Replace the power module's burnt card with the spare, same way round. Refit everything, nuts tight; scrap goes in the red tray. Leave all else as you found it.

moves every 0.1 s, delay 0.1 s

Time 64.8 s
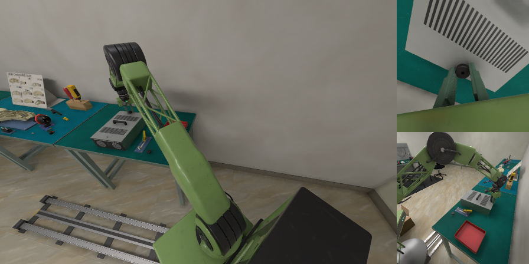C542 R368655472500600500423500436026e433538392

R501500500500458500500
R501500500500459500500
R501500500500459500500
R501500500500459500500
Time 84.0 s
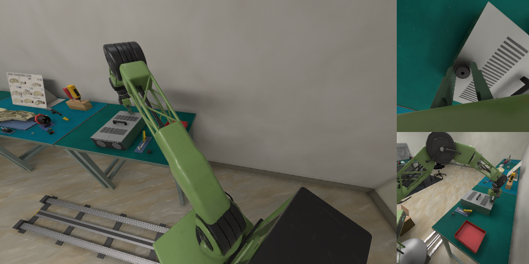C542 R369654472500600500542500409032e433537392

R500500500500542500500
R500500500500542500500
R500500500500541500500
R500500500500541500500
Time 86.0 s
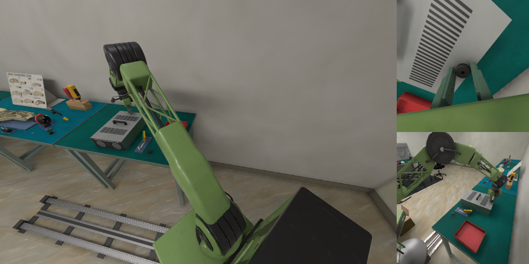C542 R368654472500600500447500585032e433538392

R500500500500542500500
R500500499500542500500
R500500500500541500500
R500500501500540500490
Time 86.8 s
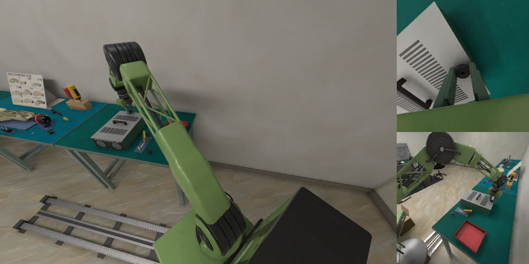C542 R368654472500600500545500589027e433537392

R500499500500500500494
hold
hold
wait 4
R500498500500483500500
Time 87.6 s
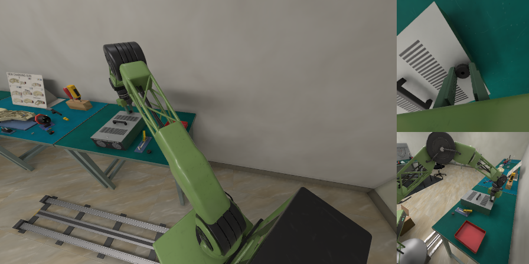C542 R368654472500600500545500589026e433537392

R500498500500465500500
R500498500500459500500
R500498500500459500500
R500498500500459500500
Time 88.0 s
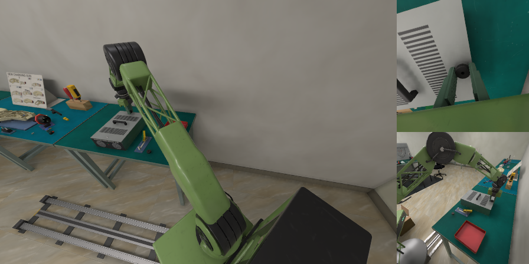C542 R368654472500600500499500600026e433537392

R500498500500458500500
R500498500500458500500
R500498500500459500500
R500498500500459500500
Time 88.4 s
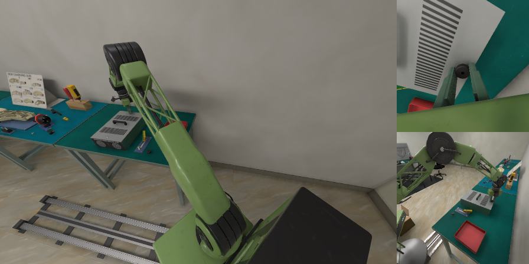C542 R368654472500600500441500581026e433538392

R501498500500458500500
R501498500500458500500
R500498500500459500500
R500498499501459500500
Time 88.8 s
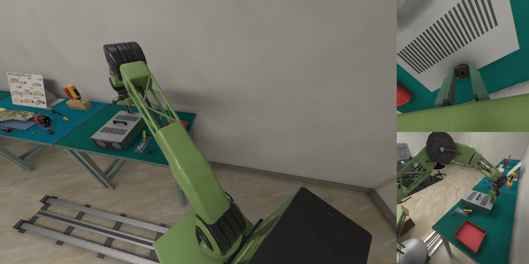C542 R369654472500600500408500538026e433538392

R500498500501458500500
R501498500500458500500
R501498500500459500500
R501498499500459500500
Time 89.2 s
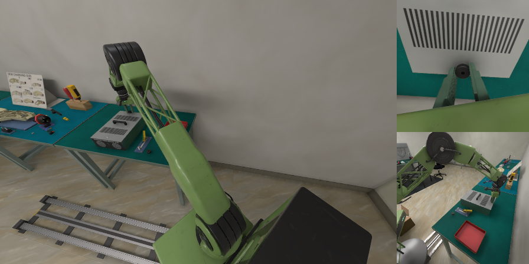C542 R368654472500600500405500470026e433537392

R501498499500458500500
R501498499500458500500
R501498500500459500500
R501498500500459500500
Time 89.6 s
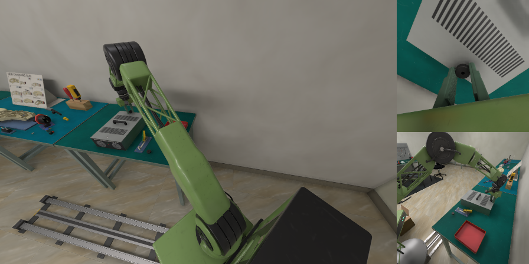C542 R368654472500600500440500420026e434537392

R501498500500459500500
R501498500500458500500
R501498500500458500500
R501498500500459500500
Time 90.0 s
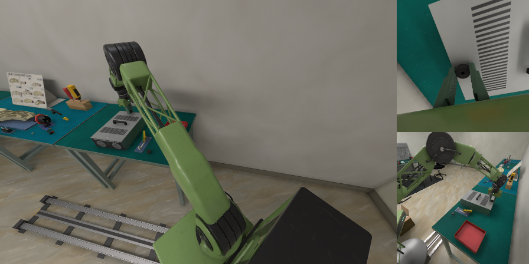C542 R368654472500600500498500400026e434537392

R501498500500459500500
R501498500501458500500
R501498500501458500500
R501498500500459500500
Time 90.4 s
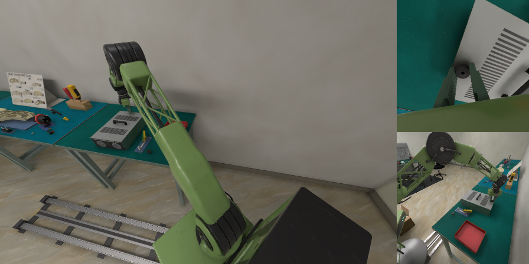C542 R368654472500600500556500417026e434537392

R501500500500459499500
R501501500500459499500
R501501500500458500500
R500500500500458500500
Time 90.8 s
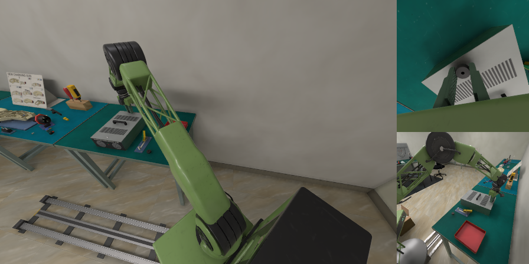C542 R369654472500600500591500458026e433537392

R500500500500459500500
R500499500500461500500
R501495500500474500500
R501490500
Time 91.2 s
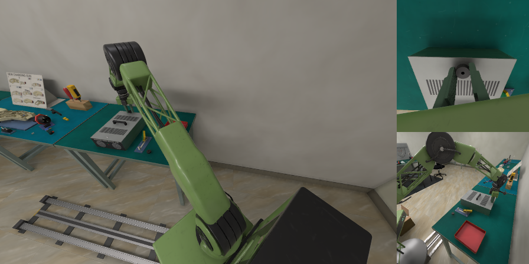C542 R368654472500600500597500522026e434537392

R503486505500506500500
R506486511500517500500
R513498521500526500500
R518512530500531500500
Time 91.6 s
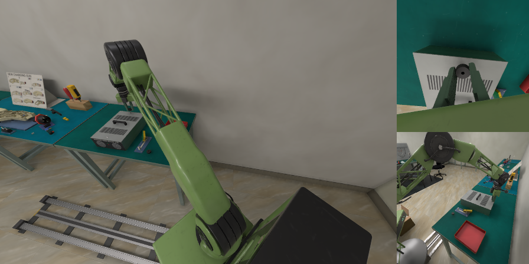C542 R370648475500600500600500509026e436537394

R521526536500532500500
R521530534500532500500
R518535529500531500500
R514538523501530500500
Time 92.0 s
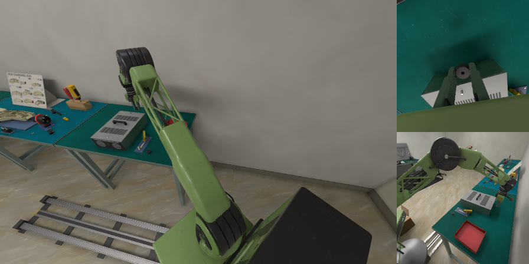C542 R378657487500600500595500468026e439545402

R509535514501525500500
R504529507500519500500
R501522503500511500500
R500517501
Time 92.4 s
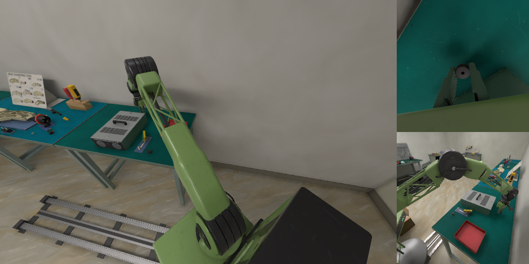C542 R383673495500600500575500434026e439556410

R500508500
R500503499500500500513
hold
hold
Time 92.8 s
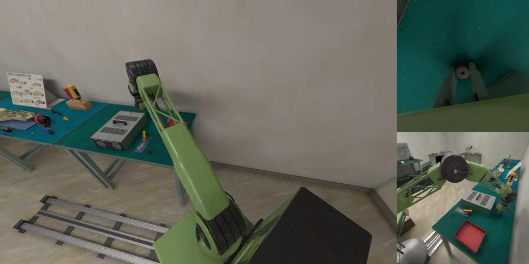C542 R383677495500600500574500432028e438557410

hold
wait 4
R500501500
hold
hold
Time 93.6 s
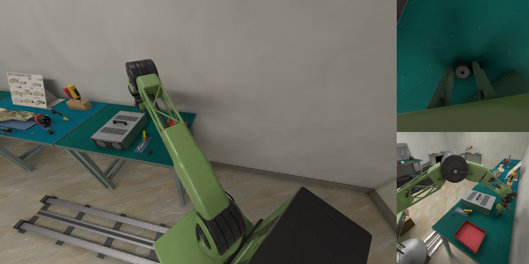C542 R383677494500600500574500433039e438557410

hold
R500494500500502500500
R500486500500505500496
R499473499500509500500
R498463496500513500500
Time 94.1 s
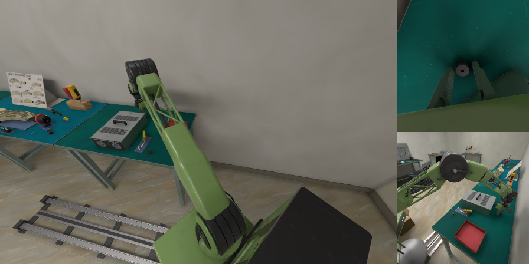C542 R383674495500600500571500430038e439555410

R496458489500517500500
R494461481500519500500
R490468471500519500500
R487475462500519500500
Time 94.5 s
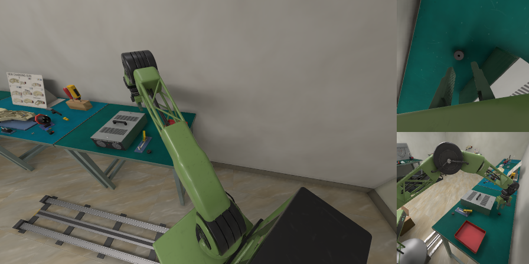C542 R380656488500600500550500413035e440542401

R484482455500518500500
R482487451500518500500
R482489449499518500500
R482490449499518500500
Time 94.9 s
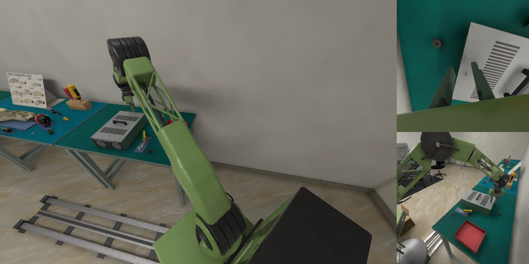C542 R373649469500600501524501403035e437529387

R482490449499518500500
R482490450500518500500
R484493455500517500500
R487496463499515500500
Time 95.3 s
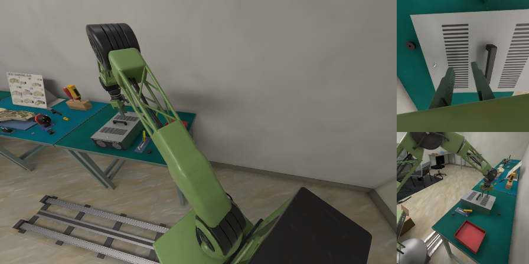C542 R367645450500600501501501400035e435522377

R491501476499511500500
R495504486500507500500
R498504494
R499502498499501500500
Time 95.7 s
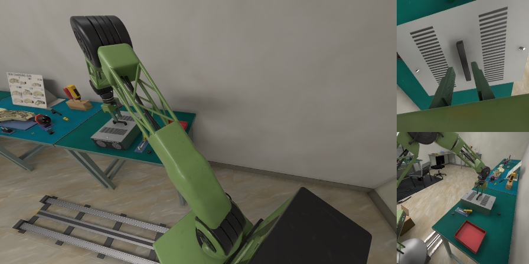C542 R362645438500600501483501402035e432519370

R500501500
hold
hold
hold
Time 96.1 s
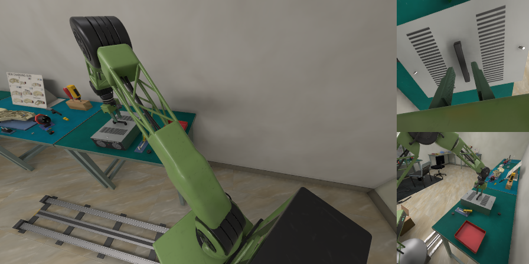C542 R362645437500600500482500402035e432519370

hold
R500504500
R500509499
R500516499
R500519500
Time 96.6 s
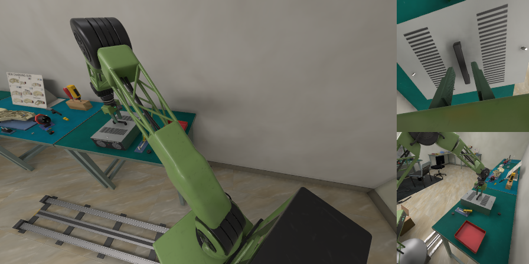C542 R362649437500600500482500402035e431520371

R500516500
R500510500
R500504500
R500502500
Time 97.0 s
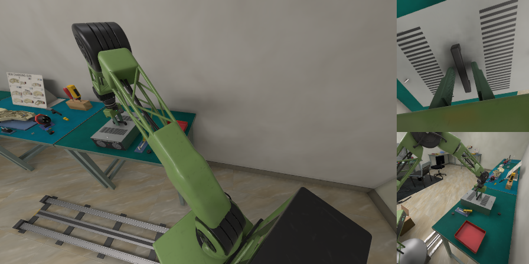C542 R362654437500600500482500402035e430523373

R500500500500500500464
hold
hold
hold
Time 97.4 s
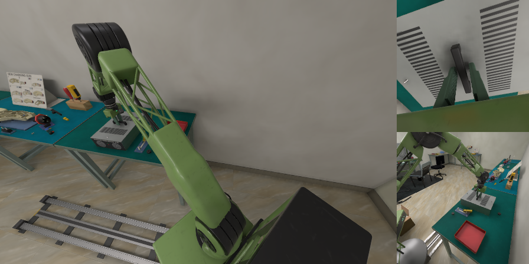C542 R362654437500600500482500402019e430523373

hold
hold
hold
hold
